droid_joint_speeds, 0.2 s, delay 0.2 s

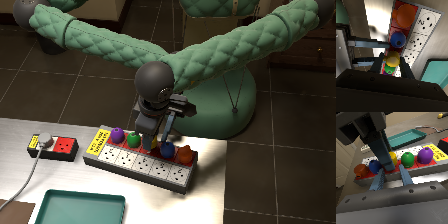R joints 87 52 -94 118 -164 87 94, 855 -279 54, 87 -34 -36, -37 -93 0, 41. L joints 98 -6 -91 55 102 -88 -51, 879 -289 77, -4 -10 -99, 93 -37 0, 42. Torso joints 448. Camera 1450 -251 836, -65 1 -76, 4 100 -2

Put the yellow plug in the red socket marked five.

[0.00, 0.00, 0.00, 0.00, 0.00, 0.00, 0.00, 0.64, -0.07, 0.01, -0.01, 0.02, -0.05, 0.04, 0.01, 0.71, 0.000]
